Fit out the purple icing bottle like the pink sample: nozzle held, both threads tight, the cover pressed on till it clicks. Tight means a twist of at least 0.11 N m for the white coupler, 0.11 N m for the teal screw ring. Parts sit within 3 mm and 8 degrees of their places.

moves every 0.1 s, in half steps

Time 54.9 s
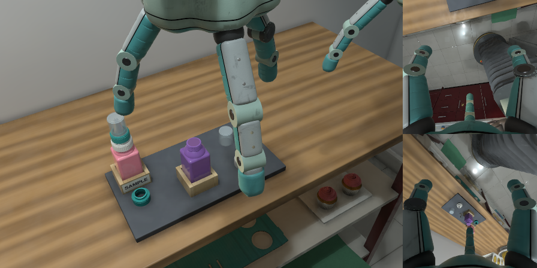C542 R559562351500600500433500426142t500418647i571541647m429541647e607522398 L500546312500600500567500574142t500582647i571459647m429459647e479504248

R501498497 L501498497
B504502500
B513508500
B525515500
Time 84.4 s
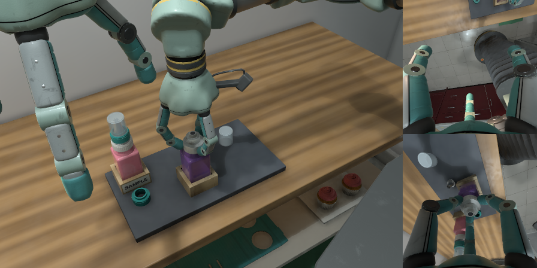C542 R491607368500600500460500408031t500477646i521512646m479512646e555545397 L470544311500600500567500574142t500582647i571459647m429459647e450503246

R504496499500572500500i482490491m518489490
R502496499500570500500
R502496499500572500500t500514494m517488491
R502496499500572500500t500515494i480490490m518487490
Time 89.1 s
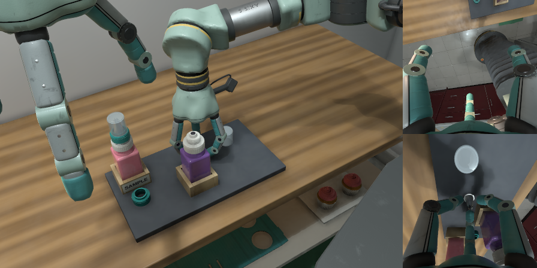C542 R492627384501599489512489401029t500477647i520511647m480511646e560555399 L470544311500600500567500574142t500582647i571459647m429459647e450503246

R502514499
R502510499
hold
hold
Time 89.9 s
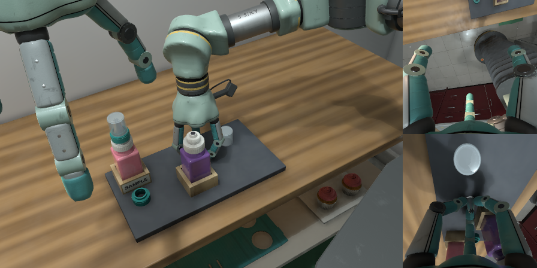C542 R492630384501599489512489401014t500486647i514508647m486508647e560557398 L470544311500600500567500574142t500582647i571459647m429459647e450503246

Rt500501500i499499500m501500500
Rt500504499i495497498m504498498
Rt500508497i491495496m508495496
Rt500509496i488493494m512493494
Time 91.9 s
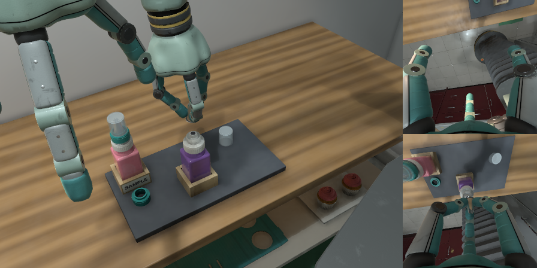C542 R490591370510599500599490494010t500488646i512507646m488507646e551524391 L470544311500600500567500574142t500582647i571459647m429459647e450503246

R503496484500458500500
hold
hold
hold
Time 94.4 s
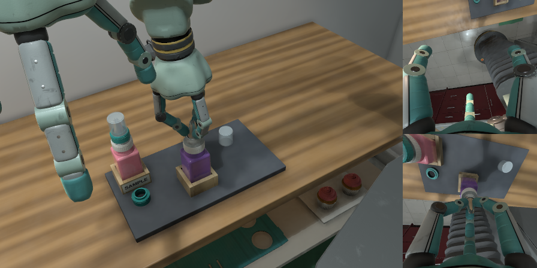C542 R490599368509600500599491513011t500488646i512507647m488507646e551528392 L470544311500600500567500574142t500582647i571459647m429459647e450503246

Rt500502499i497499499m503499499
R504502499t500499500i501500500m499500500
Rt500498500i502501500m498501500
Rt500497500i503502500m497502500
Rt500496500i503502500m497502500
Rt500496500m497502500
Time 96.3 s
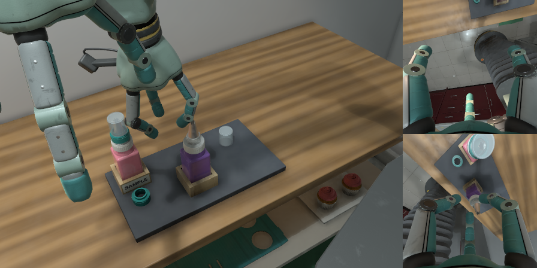C542 R478591363508600506553491585040t500472646i524514647m476514647e541520381 L470544311500600500567500574142t500582647i571459647m429459647e450503246

R443504475497368499500
R444524476500370500500
R446550478500376500500
R456586483500396500500
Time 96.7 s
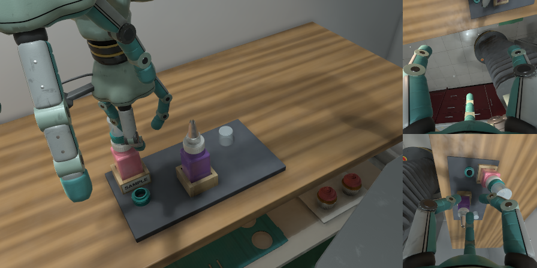C542 R469594360503600509485492599040t500472646i524514647m476514647e534521374 L470544311500600500567500574142t500582647i571459647m429459647e450503246

R468616487500420500500
R482632491500450500500
R494630494e476600491
R501606496
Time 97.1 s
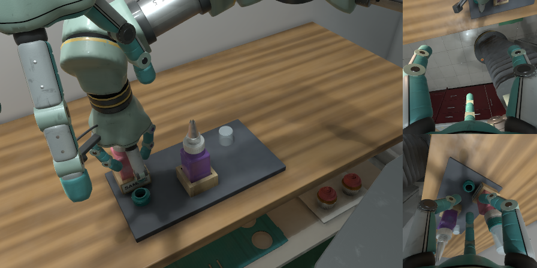C542 R464613358501600509452492588040t500472646i524514647m476514647e529534371 L470544311500600500567500574142t500582647i571459647m429459647e450503247

R504576499
R504544499
hold
hold
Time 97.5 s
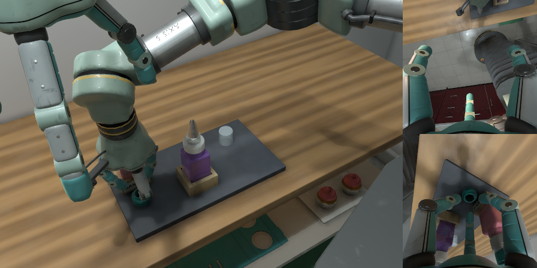C542 R464623358500600509451492587040t500472646i524514647m476514647e529541371 L470544311500600500567500574142t500582647i571459647m429459647e450503246

hold
hold
hold
R503512501
R503526501500498500500
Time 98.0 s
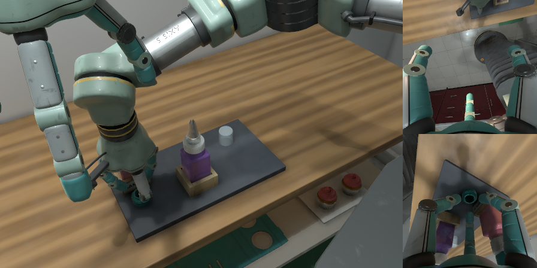C542 R464623358500600510451492587040t500472646i524514647m476514647e529542371 L470544311500600500567500574142t500582647i571459647m429459647e450503246

R504532501
R504528501
R504522499
R504518499
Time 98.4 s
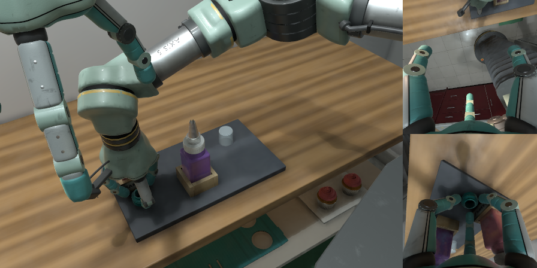C542 R464629358500600510451492587040t500472646i524514647m476514647e528545371 L470544311500600500567500574142t500582647i571459647m429459647e450503246

hold
hold
hold
Rt500504500i496498500m504498500
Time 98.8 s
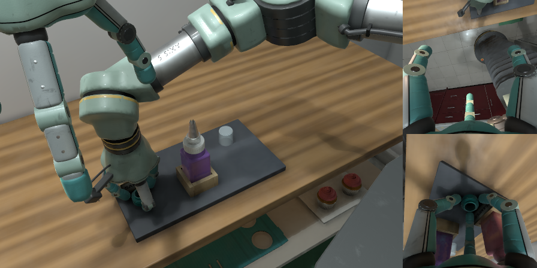C542 R464630358500600510451492587040t500472646i524514647m476514647e528546370 L470544311500600500567500574142t500582647i571459647m429459647e450503246

Ri495497500
Rt500504500m504498500
Rt500504500i495497500m504498500
Rt500501500i498499499m501499500
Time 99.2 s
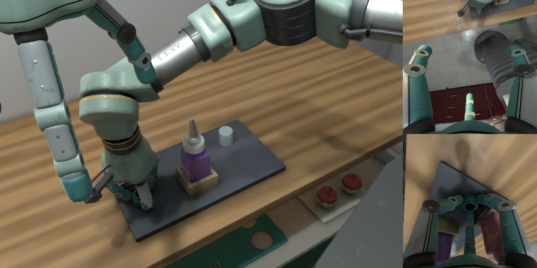C542 R464630358500600510451492587031t500476647i520512647m479512647e528547370 L470544311500600500567500574142t500582647i571459647m429459647e450503246

Rt500508497i488494494m511494495
R503498501t500515493i479488488m521488489
Rt500521489i474485483m527485483
hold
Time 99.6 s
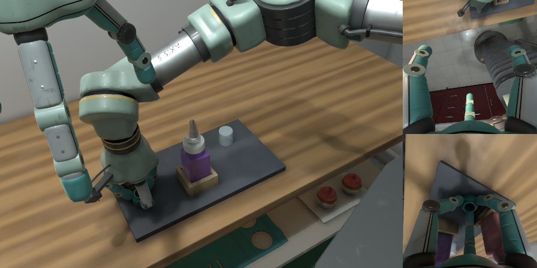C542 R464630358500600510451492587028t500478646i518511646m481511646e528547370 L470544311500600500567500574142t500582647i571459647m429459647e450503246

Rt500520490i475485485m525486484
hold
hold
R504482499
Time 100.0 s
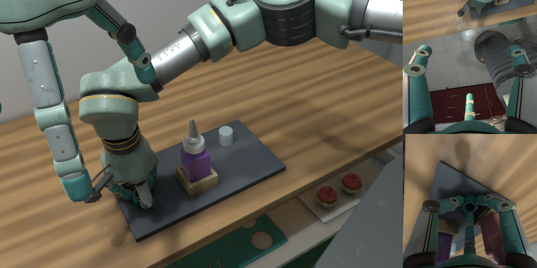C542 R464630358500600510451492587027t500478646i519511646m481511646e528547370 L470544311500600500567500574142t500582647i571459647m429459647e450503246

R504462499
R504424501
R504390501
R509360501500498500500
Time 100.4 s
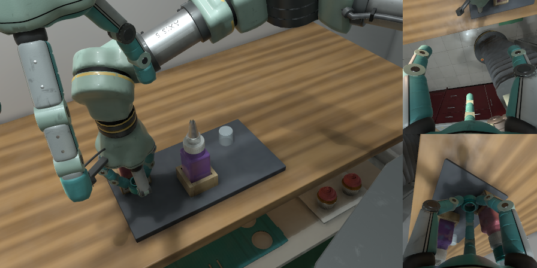C542 R464619358500600510451492586027t500478646i519511646m481511646e529540371 L470544311500600500567500574142t500582647i571459647m429459647e450503246

R516342503500492500500
R535340510500474500500
R557350519500456500500
R583380529500434500500
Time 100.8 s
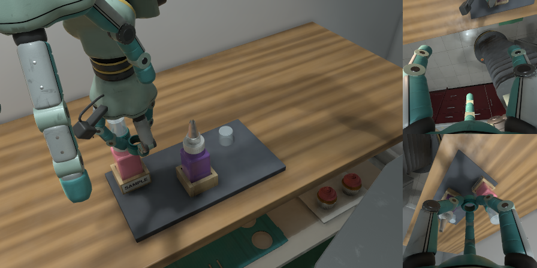C542 R469595360498600510438491578027t500478646i519511646m481511646e534523375 L470544311500600500567500574142t500582647i571459647m429459647e450503246

R604412535500418500500
R612450539500410500500
R607474538499412498500
R588490530499428498500
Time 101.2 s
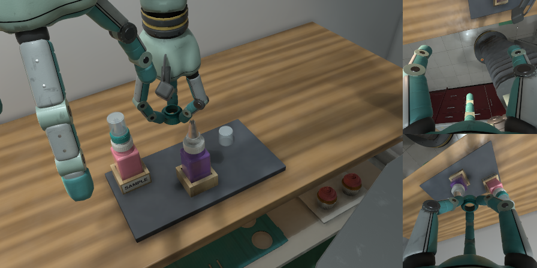C542 R485587366494599508410491542027t500478646i519511646m481511646e551513387 L470544311500600500567500574142t500582647i571459647m429459647e450503246

R564496521501448497500
R537498511500470500500
hold
R509498501500494500500
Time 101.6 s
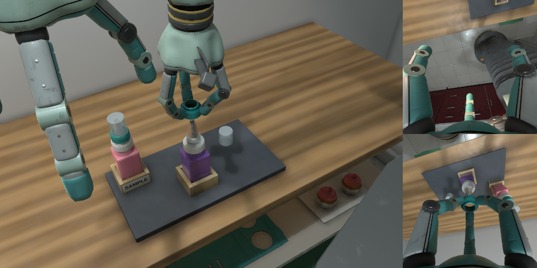C542 R491587368493599507404491525027t500478646i519511646m481511646e558512392 L470544311500600500567500574142t500582647i571459647m429459647e450503246

hold
hold
hold
R502516499497500497500
R501536502494500494500
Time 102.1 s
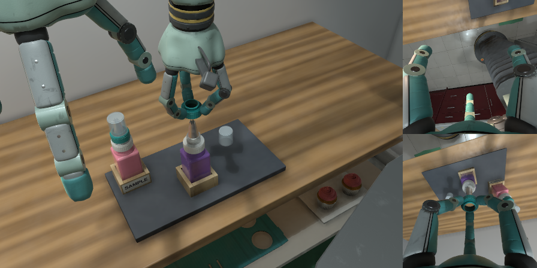C542 R491587368493600507403492525027t500478646i519511646m481511646e558512392 L470544311500600500567500574142t500582647i571459647m429459647e450503246

R501552502492500494500
R501554502
R502546499
R502536499
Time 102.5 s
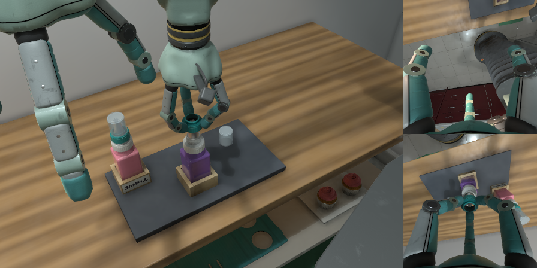C542 R491595368496600503403495525027t500478646i519511646m481511646e556518393 L470544311500600500567500574142t500582647i571459647m429459647e450503246

R504526499
R504520499500500500500
R502518499
R502516499
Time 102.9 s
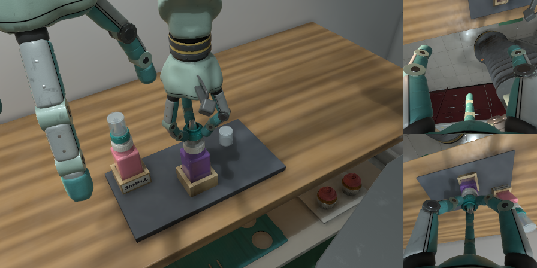C542 R491600368496600503403495525027t500478646i519511646m481511646e556521393 L470544311500600500567500574142t500582647i571459647m429459647e450503246

R502512499
hold
hold
hold
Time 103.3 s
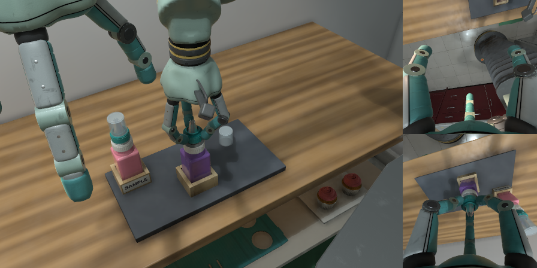C542 R491601368496600503403495525027t500478646i519511646m481511646e555521393 L470544311500600500567500574142t500582647i571459647m429459647e450503246

R504500501500526500500e496514501
R504500501500554500500
R504502501500594500500
R504502499500626500500
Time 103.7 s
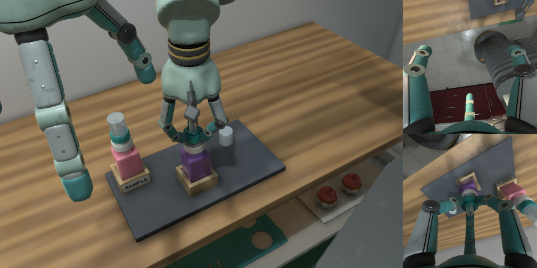C542 R491601368497600504415495553027t500478646i519510646m482511645e555523393 L470544311500600500567500574142t500582647i571459647m429459647e450503246

R504502499500648500500
R502502499500660500500
R502502499500662500500
R504502499500664500500m523485486
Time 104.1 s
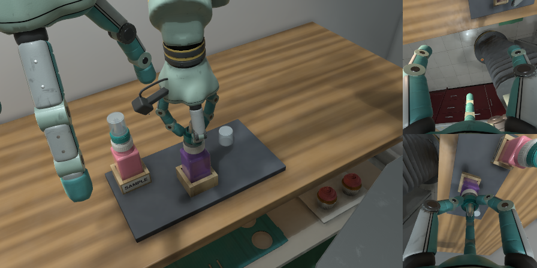C542 R491601368501600505483495598027t500478646i519510646m482511645e553525393 L470544311500600500567500574142t500582647i571459647m429459647e450503246

R504500499500664500500
R504500499500664500500
R504502499500666500500
R504502499500666500500e496540506
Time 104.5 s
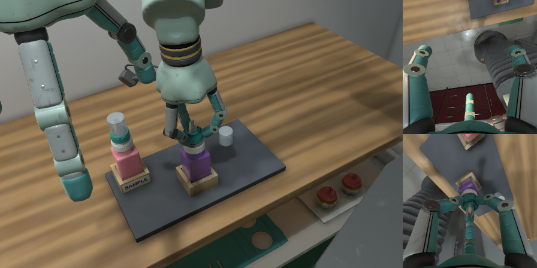C542 R491601368504600502565496576027t500478646i519510646m481511645e553528393 L470544311500600500567500574142t500582647i571459647m429459647e450503246

R504500501500664500500
R504502501500664500500
R504502501500664500500
R504502499499666498500
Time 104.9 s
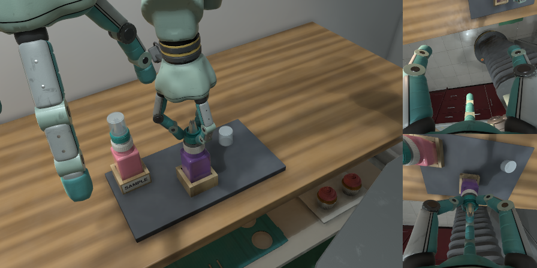C542 R491601368504600499599496510027t500478646i519510646m481511645e553533395 L470544311500600500567500574142t500582647i571459647m429459647e450503246

R504500499499666498500
R504500499499664498500
R504502499500664500500
R504502499500664500500
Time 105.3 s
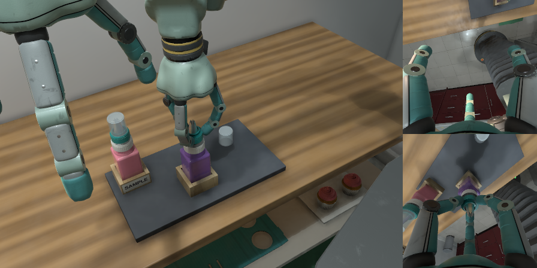C542 R491601368502600496563496422027t500478646i519510646m481511645e555539396 L470544311500600500567500574142t500582647i571459647m429459647e450503246

R504502499500664500500
R504500499500664500500e508550504
R504500499500666500500
R504500499500666500500
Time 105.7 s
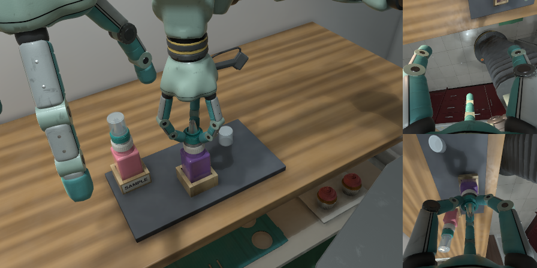C542 R491601368498600496491496400027t500478646i519510646m481511645e557545398 L470544311500600500567500574142t500582647i571459647m429459647e450503246

R504500499500666500500
R504502499498660501500
R504502499498640501500
R504500499500614500500t500515493i480490490m518488490
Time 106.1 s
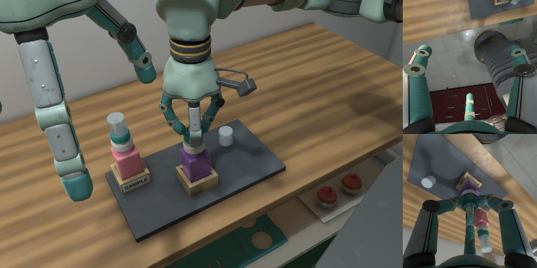C542 R491601368495600499419496441027t500478646i519510646m481511645e557552397 L470544311500600500567500574142t500582647i571459647m429459647e450503246

R504500499500574500500t500505498i493496497m506496497
R504500499500542500500t500499500i501500500m499500500
Rt500498500i502501500m499501500
Rt500497500i502501500m498501500
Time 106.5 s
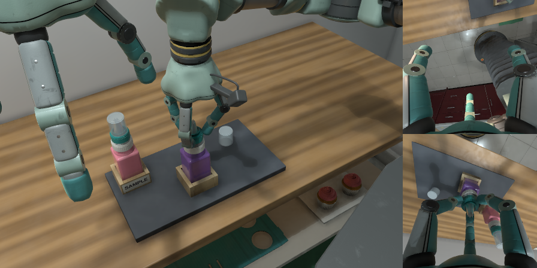C542 R491601368495600500405496470032t500476646i521511646m479512646e557554397 L470544311500600500567500574142t500582647i571459647m429459647e450503246

Rt500497500i502501500m498501500
Rm498501500
R502498499t500499500
R502498499500494500500t500499500i502501500
R502498499500472500500i502502500m498501500
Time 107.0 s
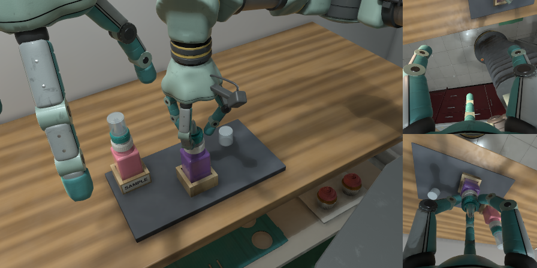C542 R491602368495600500404496471037t500474646i523513647m477513646e557554397 L470544311500600500567500574142t500582647i571459647m429459647e450503246

R502496499501440497500t500498501
R502496499501402497500
R502496499501372497500
R502496499501352497500
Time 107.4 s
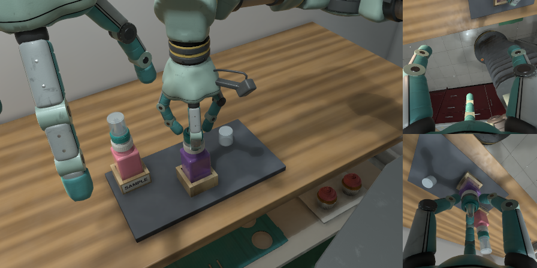C542 R491602368497600499420497440041t500472647i525514647m476514646e557550397 L470544311500600500567500574142t500582647i571459647m429459647e450503246

R502496499501342497500m500500501
R502496499503338497500
R502496499504338499500
R502496499504338499500
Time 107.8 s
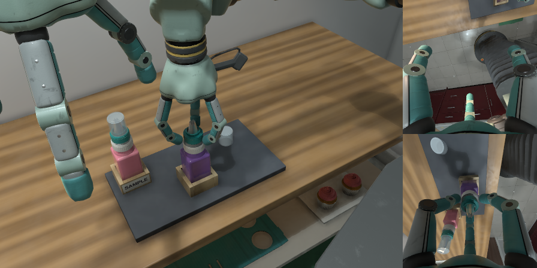C542 R491602368500600499491499400041t500471647i525514647m475514647e556543397 L470544311500600500567500574142t500582647i571459647m429459647e450503246

R502496499503338501500
R504496499503338501500
R504498499500338500500
R504498499500338500500
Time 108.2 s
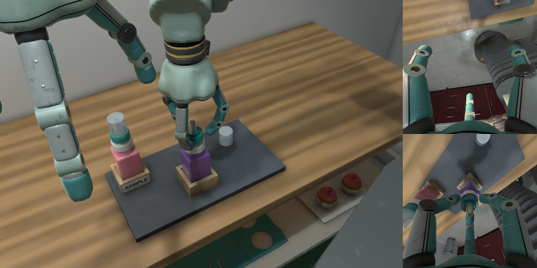C542 R491601368500600500578500437041t500471647i525514647m475514647e555537396 L470544311500600500567500574142t500582647i571459647m429459647e450503246

R502498499500336500500
R502496499500336500500
R502496499500336500500
R502496499500338500500e496482495
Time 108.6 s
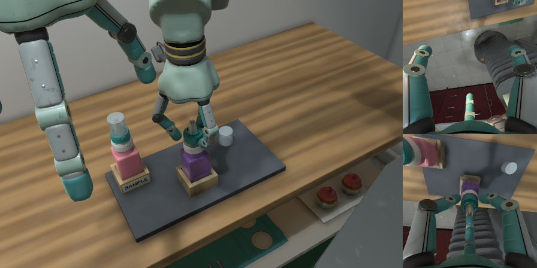C542 R491601368501600500598499521041t500471647i525514647m475514647e555532395 L470544311500600500567500574142t500582647i571459647m429459647e450503246

R504498499498338501500
R504498499498338501500
R504498499500336500500
R502498499500336500500
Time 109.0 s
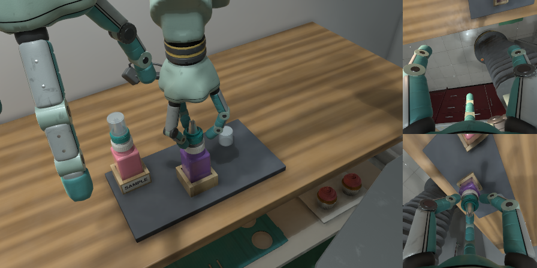C542 R491601368500600500556500583041t500471647i525514647m475514647e555529395 L470544311500600500567500574142t500582647i571459647m429459647e450503246

R502498499500336500500
R502496499500338500500
R504498499500342500500t500505500i497498500m504497500
R502498499500358500500i496498500m505497500
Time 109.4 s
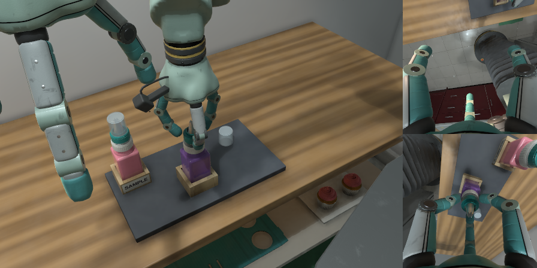C542 R491601368500600500462500592040t500472647i524514647m476514647e554525394 L470544311500600500567500574142t500582647i571459647m429459647e450503246

R504498499500382500500t500506500i496498500m505497500
R502496499500422500500t500506500i496497500m505497500
R504498499500456500500t500501500i496497500m501500500
R502498499t500504498i495497498m507497497
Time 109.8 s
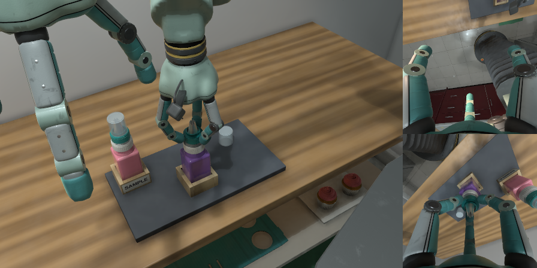C542 R491601368500600500421500562031t500477647i521513647m479511648e554524393 L470544311500600500567500574142t500582647i571459647m429459647e450503246

R502498499t500513494i485491492m517491491
Rt500517492i481489489m522488488
Rm521489489
R504496499500506500500t500515493m520489489
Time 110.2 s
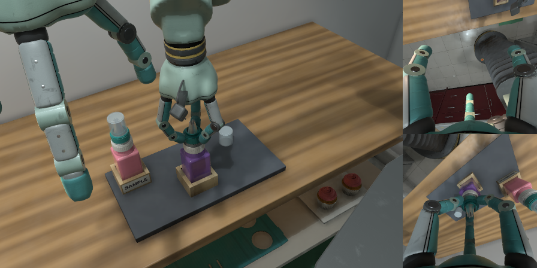C542 R491602368500600500419500559028t500479646i520512646m481511647e554524393 L470544311500600500567500574142t500582647i571459647m429459647e450503246

R504496499500532500500
R502496499500566500500
R502496499500604500500
R502498499500632500500
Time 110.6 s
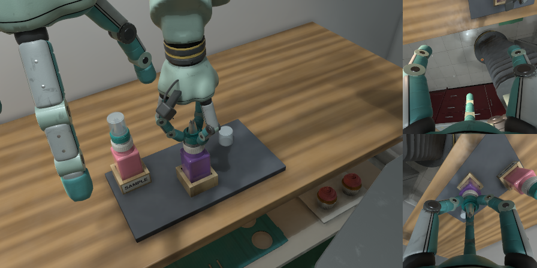C542 R491602368500600500433500574028t500479646i520512646m481511647e554524393 L470544311500600500567500574142t500582647i571459647m429459647e450503246

R504498499501650502500
R504498499501658502500t500516493i481489490m521488489
R504498499501662502500t500518491i478488487m523487486e501532508
R503498501500662500500t500520490i476486485m526485484
